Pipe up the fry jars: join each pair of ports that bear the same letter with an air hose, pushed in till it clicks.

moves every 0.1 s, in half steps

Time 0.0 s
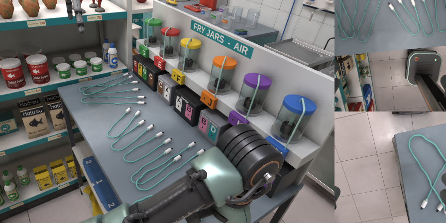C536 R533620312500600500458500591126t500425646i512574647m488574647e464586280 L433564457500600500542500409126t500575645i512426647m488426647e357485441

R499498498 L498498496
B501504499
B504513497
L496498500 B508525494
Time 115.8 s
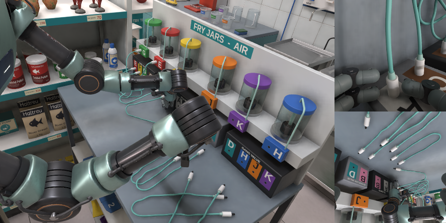C536 R518611377500574567400500499126t500425646i512574647m488574647e451609328 L509656492482575564472434570024t500522630i512480631m488480631e441605441

L496492491t500499500
L495480476497502499500
L498478459490506498500
L503486445480510496500
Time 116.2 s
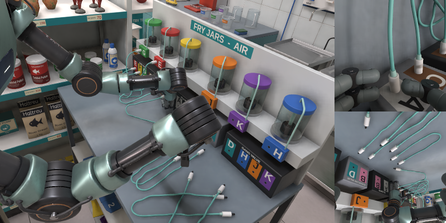C536 R518611377500574567400500499126t500425646i512574647m488574647e451609328 L509653488483577562473436572023t500521629i512480631m488480631e440607439

L506496442473514495500
L506504448471516496500
L506508453471518494500
L507508455472516493500
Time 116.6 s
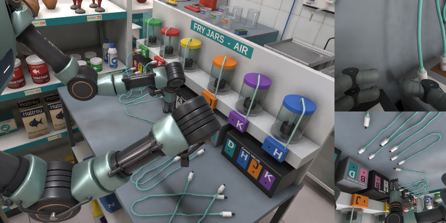C536 R518611377500574567400500499126t500425646i512574647m488574647e451609328 L511654475493589546481454587023t500521629i512480631m488480631e436610437

L507508455472516493500
L509508454471516494500
L507510455471516494500
L507508455472516493500
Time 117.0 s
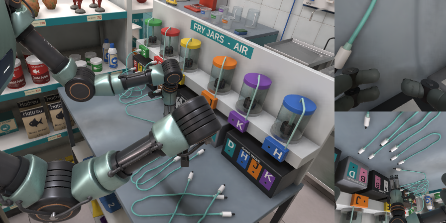C536 R518611377500574567400500499126t500425646i512574647m488574647e451609328 L513657465501596526490474596023t500521629i512480631m488480631e434611438

L507510455471516494500
L509508454471516494500
L507508459475514494500
L504506471482510495500
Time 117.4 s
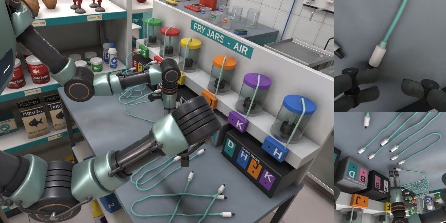C536 R518611377500574567400500499126t500425646i512574647m488574647e451609328 L515659455507600505501494600023t500521629i512480631m488480631e433612439

L503502483488506497500
hold
L499498498
hold
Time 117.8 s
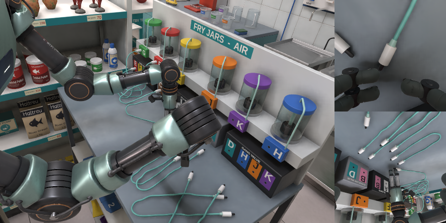C536 R518611377500574567400500499126t500425646i512574647m488574647e451609328 L516660453509600500503500600023t500521629i512480631m488480631e433612440

hold
L490498498500510500500
L484498499500518500500
L480498501500524500500
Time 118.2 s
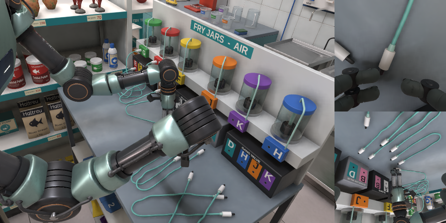C536 R518611377500574567400500499126t500425646i512574647m488574647e451609328 L514660452508600499512500599023t500521629i512480631m488480631e431613440

L478496500498528501500
L478496500498528501500
L478500500498528501500
L480506501500526500500
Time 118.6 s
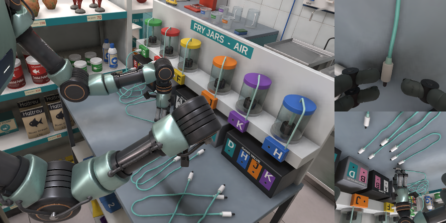C536 R518611377500574567400500499126t500425646i512574647m488574647e451609328 L510660453507600496533501594023t500521629i512480631m488480631e428615442

L482514500500522500500
L488520499498512501500
L496520500
L499518498500500500500
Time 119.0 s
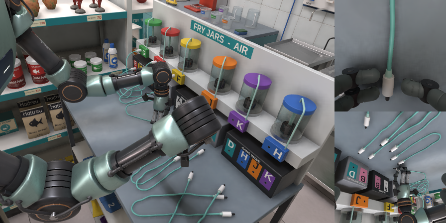C536 R518611377500574567400500499126t500425646i512574647m488574647e451609328 L508664453507600495540502591023t500521629i512480631m488480631e426616442

L499514498
hold
L497500499
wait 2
Lt500495500i500504501m500505500
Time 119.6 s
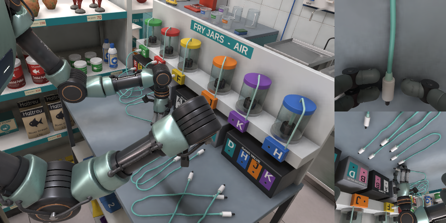C536 R518611377500574567400500499126t500425646i512574647m488574647e451609328 L508666452507600495540502592023t500521629i512481630m488481631e426616442

hold
Li500504500m500505500
Lt500497500i500505500m500505500
Lt500497500i500505500m500505500
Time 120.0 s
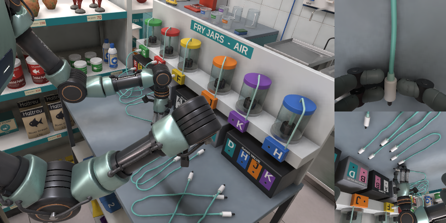C536 R518611377500574567400500499126t500425646i512574647m488574647e451609328 L508666452507600495540502592012t500515629i512486630m488487631e426616442

Lt500497500m500505500
Lt500502500i500504501m500499500
Lt500498498i500502499m500503498
Lt500491494i500506496m500508495
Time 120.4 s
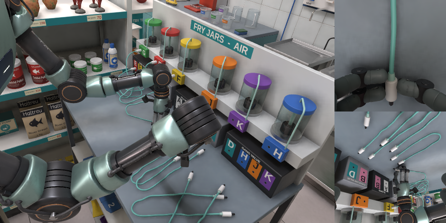C536 R518611377500574567400500499126t500425646i512574647m488574647e451609328 L508666452507600495540502592009t500515629i512489630m488488630e426616442

Lt500485491i500510494m500513493
L498492501500498500500t500488493i500508495m500510494
L500478504500492500500t500490494i500509496m500510495
L504470509502482499500t500489494m500511495
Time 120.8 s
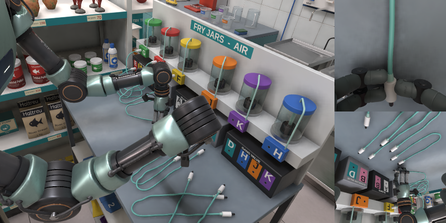C536 R518611377500574567400500499126t500425646i512574647m488574647e451609328 L508663453507600495536502593006t500513628i512490630m488489630e426616442

L507474514502472499500
L507480519500468500500i500510495m500512494
L508484521500464500500t500488493
L508488521502464499500i500511494m500513493
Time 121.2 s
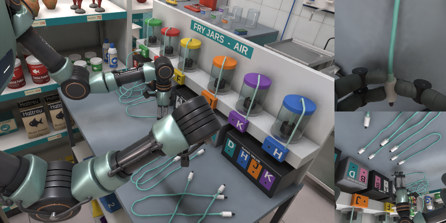C536 R518611377500574567400500499126t500425646i512574647m488574647e451609328 L510660458508600498512501599006t500513628i512490630m488489631e428614444

L509490520502466499500t500487492
L509492518500466500500
L507492519500464500500t500486492i500511494
L508492521502464499500m500514493
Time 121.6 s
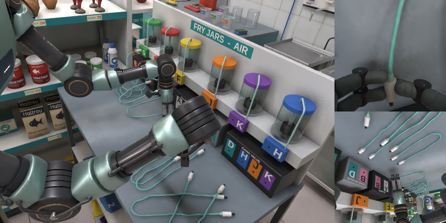C536 R518611377500574567400500499126t500425646i512574647m488574647e451609328 L513659462508600501485501599006t500513628i512490630m488489631e430612446

L510490522502464499500t500486491i500512493m500514492
L510492522502464499500t500485491
L512492521502466499500i500513493m500515492
L514492520500470500500t500485490m500515491
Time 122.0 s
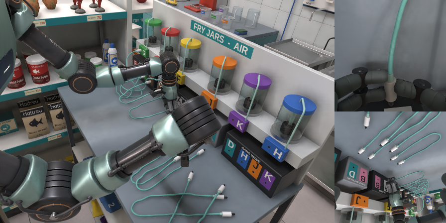C536 R518611377500574567400500499126t500425646i512574647m488574647e451609328 L516657467508600504460500592006t500512628i512490630m488489631e433610448

L516494519500478500500t500484490i500513492
L513496514500488500500i500514492m500516491
hold
hold
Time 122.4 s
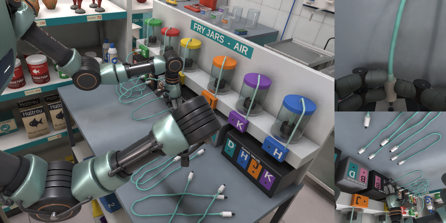C536 R518611377500574567400500499126t500425646i512574647m488574647e451609328 L518657470507600504453500588005t500512628i512490630m488489631e436607450

L497496499502500499500
hold
hold
L499496498499498498500
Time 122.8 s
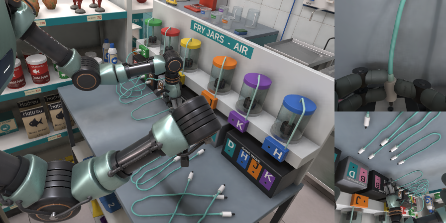C536 R518611377500574567400500499126t500425646i512574647m488574647e451609328 L518657470507600505453499588005t500512628i512490630m488489631e436607449

L501494497
L503494501499498498500
L504496503
L506498504
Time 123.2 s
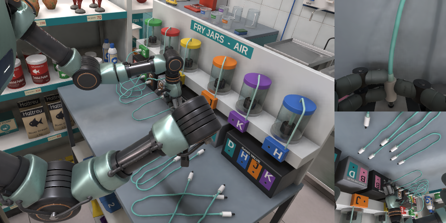C536 R518611377500574567400500499126t500425646i512574647m488574647e451609328 L519656470508600504451501587005t500512628i512490630m488489631e437607450

L509496505
L510496506
L513494509
L517494512
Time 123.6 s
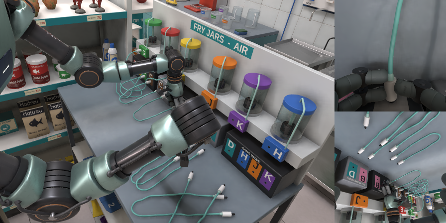C536 R518610377500574567400500499126t500425646i512574647m488574647e451609328 L521656471508600504452500587005t500512629i512490630m488489631e439604450

L519494513
L523492516
L524490517
L524490517
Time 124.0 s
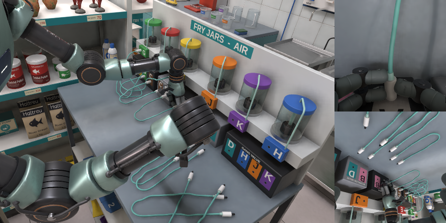C536 R518610377500574567400500499126t500425646i512574647m488574647e451609328 L522656472507600503452500588005t500513629i512490630m488490631e441602451

hold
hold
hold
hold
L509496505
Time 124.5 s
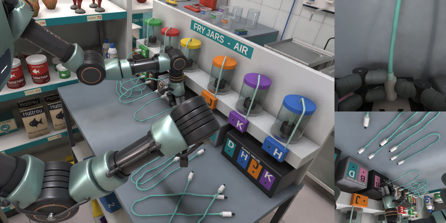C536 R518610377500574567400500499126t500425646i512574647m488574647e452609328 L522656472507600504452500588005t500513629i512490630m488490631e442602451

L500498500
L496498497
L496498497
hold
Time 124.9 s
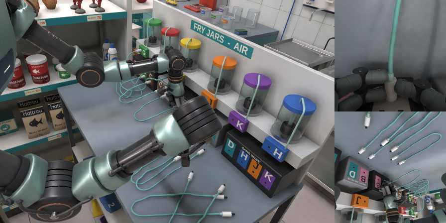C536 R519611377500575567400500499126t500425646i512574647m488574647e452609328 L522656472508600504452501588005t500513629i512490630m488490631e440604450

hold
hold
hold
hold
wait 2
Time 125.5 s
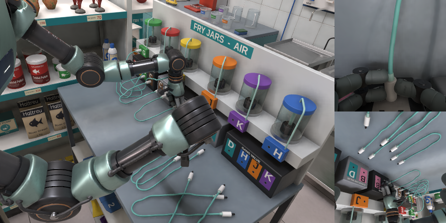C536 R518611377500574567400500499126t500425646i512574647m488574647e451609328 L522656472508600504452501587005t500513629i512490630m488490631e439604450

hold
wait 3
R498498486496510502500t500508500i500492500m500492500 Lt500487495i500510497m500512496
R496500473493520503500t500512500i500488500m500488500 L496494497t500510515i500485515m500487514
R494500459492532502500t500511500i500489500m500489500 L493476495502500499500t500546520i500449519m500450518
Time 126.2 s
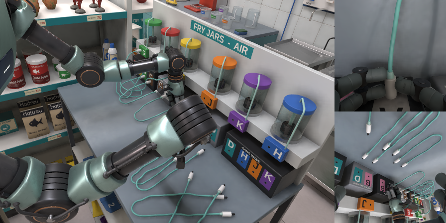C536 R518611373505577564401499510112t500435646i512564647m488564647e450610328 L522655471508600504452501587017t500517638i512483640m488483641e439604450

R494500450490542503500t500508499i500490499m500490499 L489456492503500496500t500557514i500442513m500442512
R495500447489544505500t500507500i500489500m500489500 L483428488506500490500t500548501i500457501
R495502447489546505500t500506500i500489500m500489500 L472408482512500483500t500525496i500477496m500477496
R493502448493546503500t500506500i500488500m500488500 L464400475515500480500i500490497
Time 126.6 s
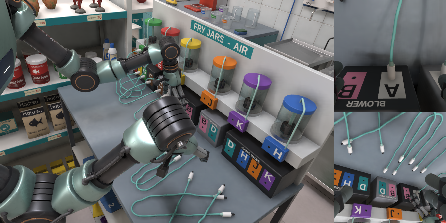C536 R518611362523582553410498543090t500443646i512551647m488551647e444615324 L518639469518598510452499588126t500574646i512429648m488429648e435608450

R493500448496546502500t500507500i500489496m500489496 L461398470514502478500t500503499
R494500450496546502500t500508499i500489491m500489491 L467408458511514477500
R496502449495548503500t500508500i500487485m500487485 L474418446507528477500
R496502451494548505500t500509497i500488488m500488488 L483440437503540479500
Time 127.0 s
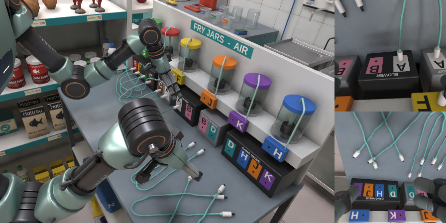C536 R517612350538584539431498572064t500452645i512534635m488534635e438618322 L512620459537592513465501594126t500575646i512426647m488426647e428614445

R497500453493546508500t500509493i500489493m500489493 L490462434499548483500
R495502453495546507500t500509489i500490497m500490497 L498480435497550488500
R495502452496548502500t500512487i500494499m500494499 L502486435496550491500
R496500449496548502500t500511491i500495500m500495500 L504490434496552491500
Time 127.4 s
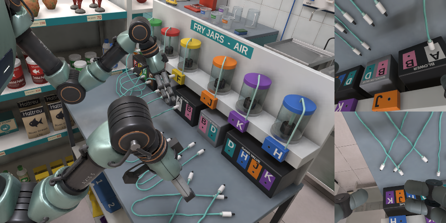C536 R517613340546586522460498592039t500467632i512523630m488523630e435620322 L512616444546588495502505600126t500575646i512426646m488426647e425616441

R495500452495546503500t500508495i500496500m500496500 L504490434495552489500
R497500461496538502500t500506498 L505492436495550489500
R496500473499528498500t500505500i500498500m500498500 L504494438493550490500
R497500484499516498500i500500499m500500499 L505492436493552490500
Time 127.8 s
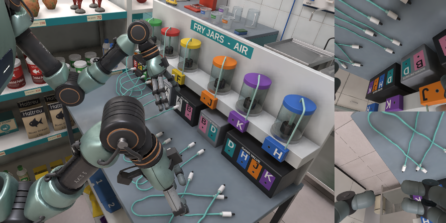C536 R516613332550587508485500599028t500475629i512520631m488520630e433620323 L513614429547584473540507591126t500575646i512426646m488426647e425617438

R497500495t500506499i500497499m500497499 L505490436496550491500
Rt500502500i500499500m500499500 L505492436496550491500
Rt500503498i500497499m500497499 L505492436496550491500
Rt500508496i500493497m500493497 L507492435495552489500
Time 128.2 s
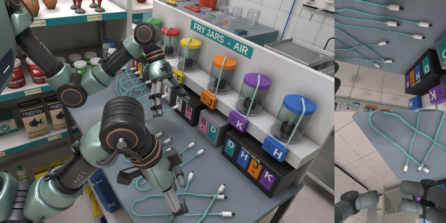C536 R516613331549587507486500599021t500479628i512518629m488518629e433620324 L514613415538580454572506569126t500575646i512426646m488426647e429615433

Rt500501501i500501501m500501501 L507492435495552489500
L505492436496550491500
L506492437496550491500
L504494447496542491500
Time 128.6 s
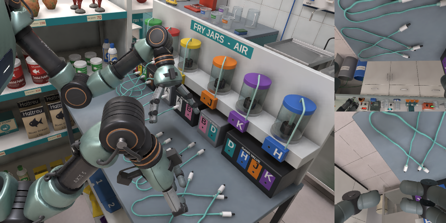C536 R516613331549587507485500599022t500480630i512519631m488519631e433620324 L515611401523576439593502537126t500575646i512426646m488426647e435611427

L502494462497530495500
L500496478498516496500
L499496494
L496498502500500500500
